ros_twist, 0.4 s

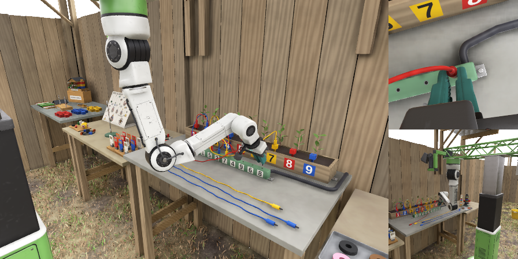R 794 -255 88, 60 -5 -80, -9 -100 0, 12. Base. Camera -93 -712 538, 68 67 -30, 70 -72 -2

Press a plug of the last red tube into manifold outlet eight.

twist: {linear: {x: -0.002, y: 0.002, z: -0.026}, angular: {x: 0.01, y: -0.03, z: 0.00}}
gripper: {position: 0.000}
cmd_vel: {linear: {x: 0.000, y: 0.000}, angular: {z: 0.000}}
